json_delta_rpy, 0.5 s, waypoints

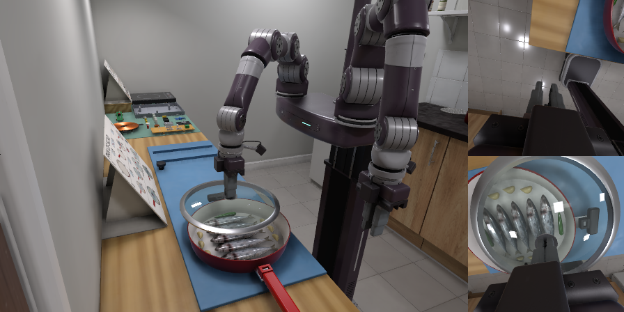R 442 141 131, 0 0 -100, 0 -100 0, 5. L 216 459 171, 0 0 -100, 1 -100 0, 15. Base. Camera 721 872 577, -34 -86 -39, -93 36 2

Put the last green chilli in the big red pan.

{"right": {"position": {"x": -0.1, "y": -0.2, "z": 2.1}, "rotation": {"roll": 0.1, "pitch": 0.0, "yaw": 0.0}, "grip": 0.00}, "left": {"position": {"x": -0.2, "y": -0.2, "z": 0.1}, "rotation": {"roll": 0.1, "pitch": 0.0, "yaw": 0.0}}, "base": {"forward": -1.0, "left": 75.5, "turn_left": -0.1}}
